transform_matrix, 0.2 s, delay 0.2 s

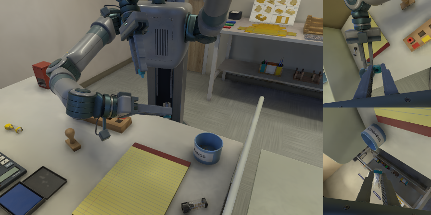R 567 194 139, -58 75 -31, -50 -63 -60, 21. L 499 87 246, 45 35 -82, -48 -68 -55, 21. Base. Camera 1122 355 531, -80 -25 -54, -30 95 1
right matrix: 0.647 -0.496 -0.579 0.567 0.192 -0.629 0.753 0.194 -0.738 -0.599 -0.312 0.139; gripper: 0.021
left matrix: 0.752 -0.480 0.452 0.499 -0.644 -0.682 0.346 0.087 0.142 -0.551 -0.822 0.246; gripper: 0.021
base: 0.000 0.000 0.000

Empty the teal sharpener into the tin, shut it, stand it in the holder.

right matrix: 0.828 -0.488 -0.276 0.589 -0.036 -0.538 0.842 0.306 -0.560 -0.687 -0.462 0.110; gripper: 0.000
left matrix: 0.752 -0.480 0.452 0.499 -0.644 -0.682 0.346 0.087 0.143 -0.551 -0.822 0.246; gripper: 0.000
